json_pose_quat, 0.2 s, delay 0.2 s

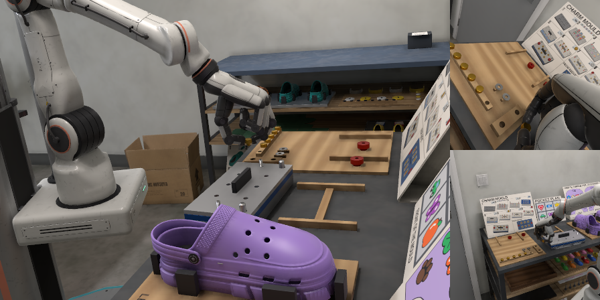R 499 -111 868, 0 0 -100, 100 7 0, 2, tips 25 49 154, 26 81 156, 9 64 89, -14 60 80, -31 59 72. Base. Camera 481 -1199 1224, -3 95 -31, 99 0 -11
{"arm": {"position": [0.499, -0.111, 0.868], "rotation": [0.002, -0.683, -0.730, -0.001], "gripper": 0.002, "thumb": [0.025, 0.049, 0.154], "index": [0.026, 0.081, 0.156], "middle": [0.009, 0.064, 0.089], "ring": [-0.014, 0.060, 0.080], "little": [-0.031, 0.059, 0.072]}, "base": [0.000, 0.000, 0.000]}

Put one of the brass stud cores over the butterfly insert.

{"arm": {"position": [0.479, -0.176, 0.867], "rotation": [0.001, -0.562, -0.827, 0.002], "gripper": 0.000, "thumb": [0.027, 0.061, 0.148], "index": [0.028, 0.068, 0.149], "middle": [0.009, 0.063, 0.089], "ring": [-0.015, 0.060, 0.079], "little": [-0.030, 0.059, 0.073]}}
